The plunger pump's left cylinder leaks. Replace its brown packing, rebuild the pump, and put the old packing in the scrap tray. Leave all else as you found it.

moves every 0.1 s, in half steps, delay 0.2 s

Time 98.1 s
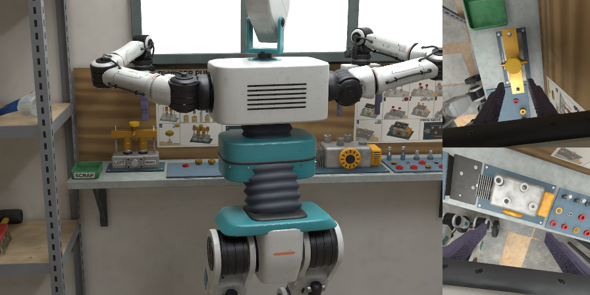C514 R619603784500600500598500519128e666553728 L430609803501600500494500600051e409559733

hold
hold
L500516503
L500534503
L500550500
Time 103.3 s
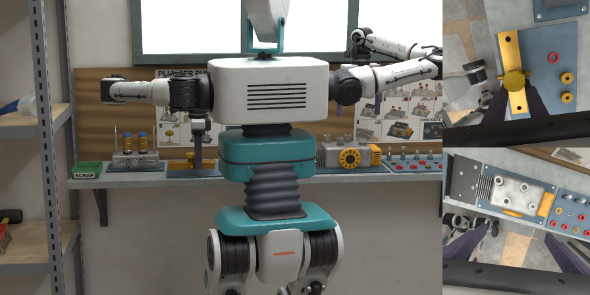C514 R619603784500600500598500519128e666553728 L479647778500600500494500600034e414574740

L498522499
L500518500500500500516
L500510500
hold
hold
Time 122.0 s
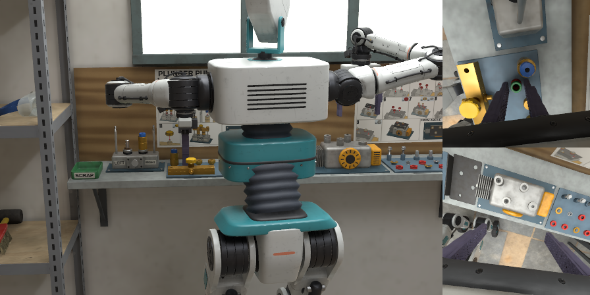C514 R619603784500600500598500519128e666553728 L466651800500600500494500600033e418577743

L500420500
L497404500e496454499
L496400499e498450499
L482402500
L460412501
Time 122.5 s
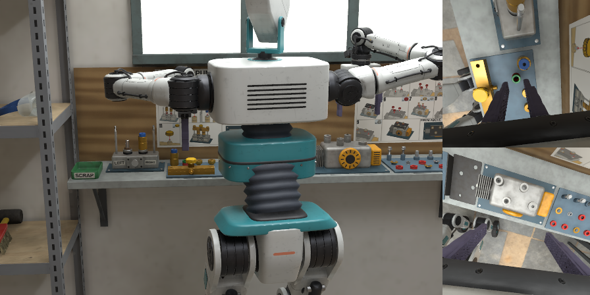C514 R619603784500600500598500519128e666552728 L466634800500600500494500600033e417569743

L436432502
L417458504
L402480506
L397494506
L397500506
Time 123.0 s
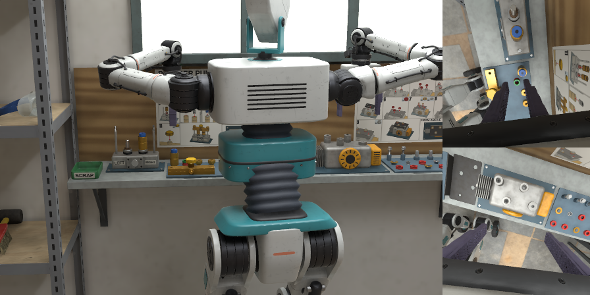C514 R619603784500600500598500519128e666553728 L455614800500600500494500600033e413560738

L398500505
L398504505
L404510504
L422528504
L452552502
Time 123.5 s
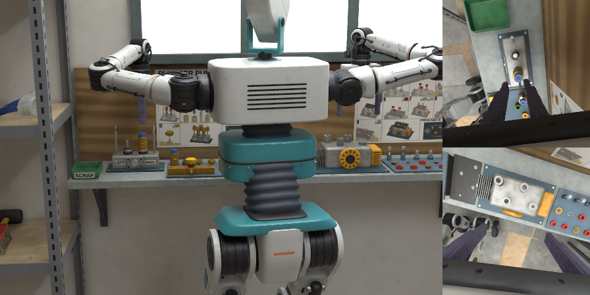C514 R619603784500600500598500519128e666553728 L425612802501600500494500600033e408561731

L476560501
L492548501502500501500
L499528502
L502512501
hold
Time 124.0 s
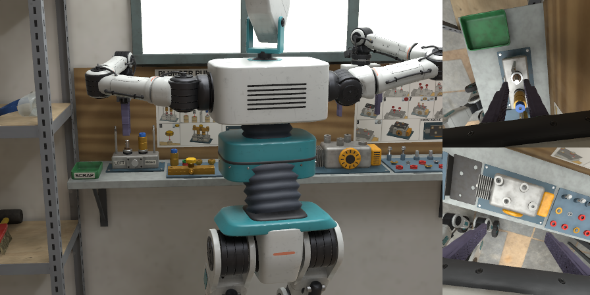C514 R619603784500600500598500519128e666553728 L413624802500600500494500600033e406566728

hold
L500520500
L500538500
L500546500e498510499
L500540500
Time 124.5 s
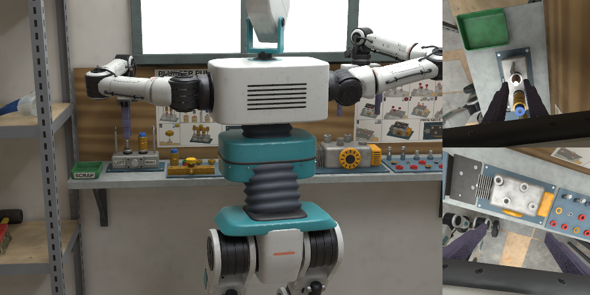C514 R619603784500600500598500519128e666553728 L413627803500600500494500600033e406567728

L500528500
L500518500
L500508500
hold
L500500500
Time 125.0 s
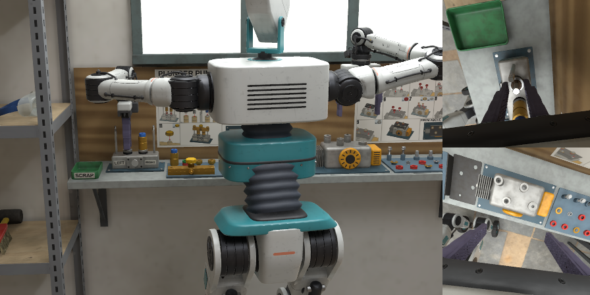C514 R619603784500600500598500519128e666553728 L413636803500600500494500600033e406569728

L500500500500500500467
hold
L500500500
hold
hold
hold
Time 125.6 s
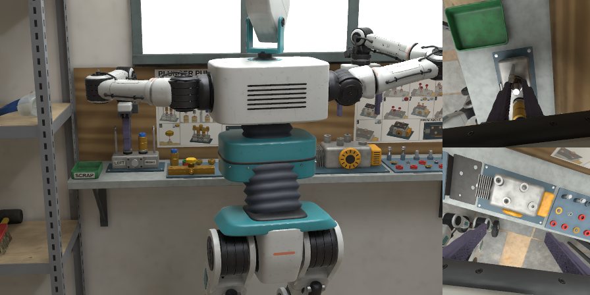C514 R619603784500600500598500519128e666553728 L413637802500600500494500600023e406570728

L500482500
L500464500
L500454500
L500456497
L499460486
L498470467
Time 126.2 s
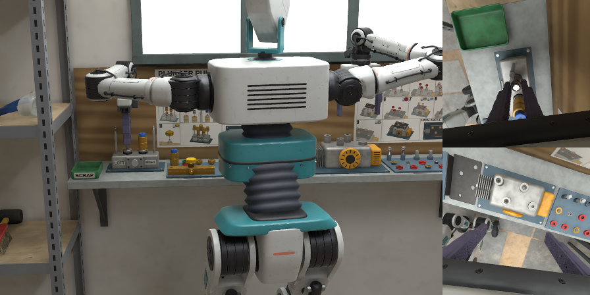C514 R619603784500600500598500519128e666553728 L413631802500600500494500600023e406567728

L494486441
L484502422
L459514430
L431518452
L411522474
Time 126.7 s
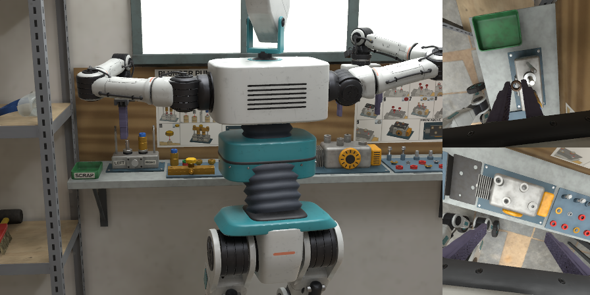C514 R619603784500600500598500519128e666553728 L411625791499600501494499600023e400566716

L404526488
L411540495
L430550497
L457548499
L483538499
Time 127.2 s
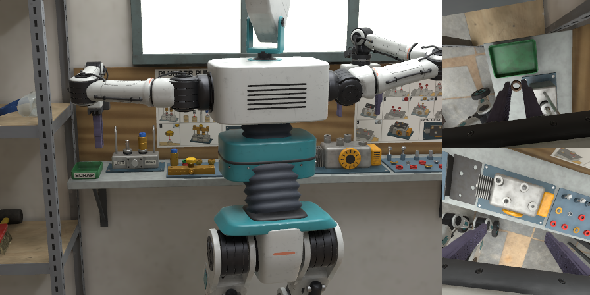C514 R619603784500600500598500519128e666553728 L391630783501600500494500600023e398568709

L497522500
hold
hold
hold
L500514500
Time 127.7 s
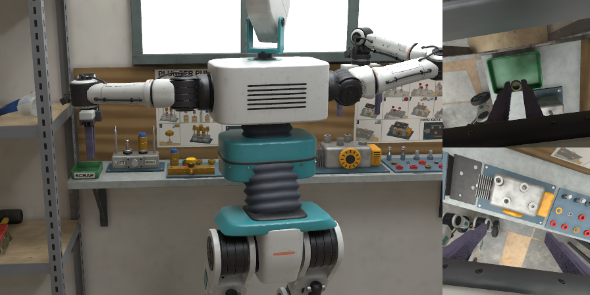C514 R619603784500600500598500519128e666553728 L383640783500600500494500600023e398571709

L500530500
L500546500e501504506
L499550502
L499540502
L501530498
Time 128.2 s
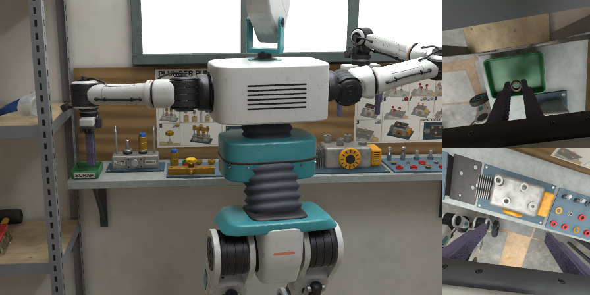C514 R619603784500600500598500519128e666553728 L383647783500600500494500600023e398572710

L500518500
L500514500
hold
hold
hold
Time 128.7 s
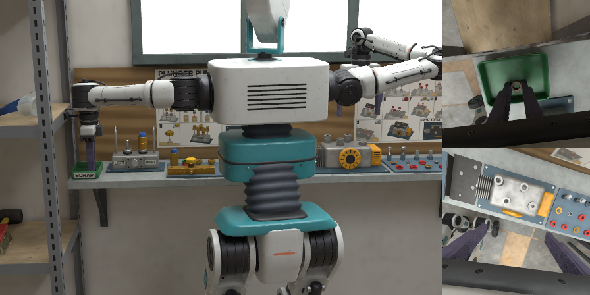C514 R619603784500600500598500519128e666553728 L383653783500600500494500600023e399573711

L500500500500500500510
hold
L500500500
hold
hold
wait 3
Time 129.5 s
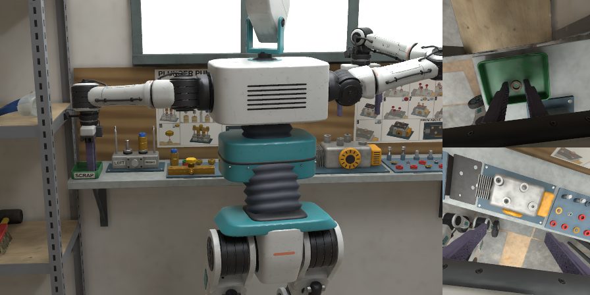C514 R619603784500600500598500519128e666553728 L383654783500600500494500600033e399574711

L500488500
L500466500
L500440500
L500422500
L500406500
L500398500
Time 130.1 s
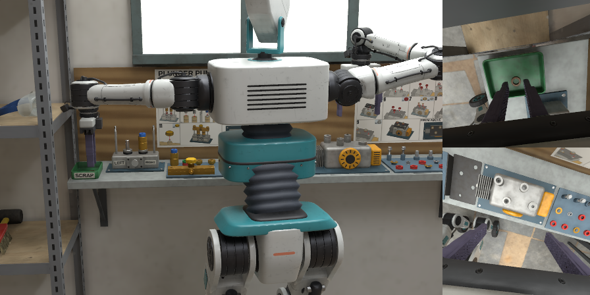C514 R619603784500600500598500519128e666553728 L383644783500600500494500600033e398572710

L509396502
L526400506
L551418510
L580448516
L600476520
